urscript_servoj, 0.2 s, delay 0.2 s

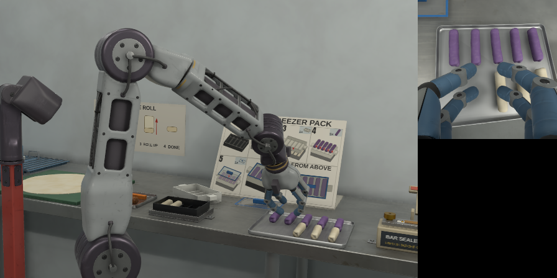R joints 46 -1 124 40 32 15, 725 -294 74, 59 -11 -80, -5 -99 10, 26, tips 18 -21 147, 18 21 147, -18 21 147, -18 -21 147. Torso joints 192. Base. Camera -554 -595 432, 91 38 -14, 39 -92 3
servoj([0.8015, -0.0132, 2.1589, 0.6989, 0.5664, 0.2692])
rq_move(203)
set_thumb([0.018, -0.021, 0.147])
set_index([0.018, 0.021, 0.147])
set_middle([-0.018, 0.021, 0.147])
set_ring([-0.018, -0.021, 0.147])
set_torso([0.192])
set_base([0.000, 0.000, 0.0000])

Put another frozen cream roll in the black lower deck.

servoj([0.8486, 0.0399, 2.1404, 0.7508, 0.5559, 0.1731])
rq_move(202)
set_middle([-0.018, 0.020, 0.147])
